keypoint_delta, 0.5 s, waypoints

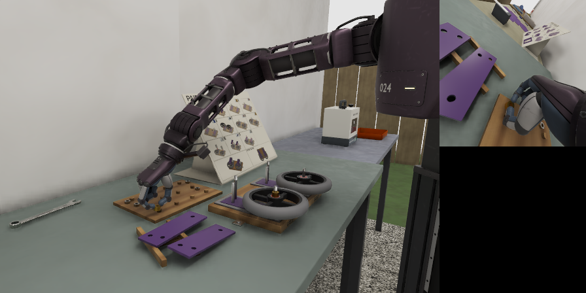R -144 283 650, 0 100 1, -75 0 -66, 4, tips 15 26 90, 16 49 91, 6 37 55, -8 34 49, -18 34 45. Base. Camera 307, 0 21 98, 100 -1 0

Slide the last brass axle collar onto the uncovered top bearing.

R521412491495500497504500501t500503499i501496498m500500500r500500500l500501499 B500500500
